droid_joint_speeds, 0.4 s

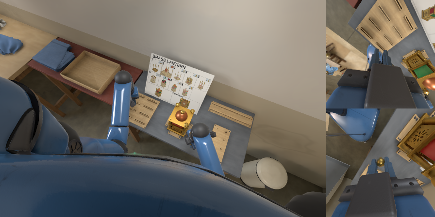R joints -28 -13 108 -1 -95 -96, 323 -89 110, 0 -1 -100, 83 55 0, 24. L joints 13 4 104 0 -108 13, 450 298 189, 0 0 -100, 42 -91 0, 13. Torso joints 823. Base. Camera 91 16 948, 43 12 -89, 26 -97 0

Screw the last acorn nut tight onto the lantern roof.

[-0.24, 0.18, 0.05, 0.01, -0.22, -0.47, 1.00, 0.00, 0.00, 0.00, 0.00, 0.00, 0.00, 0.86, 0.000, 0.000, 0.000, 0.000]
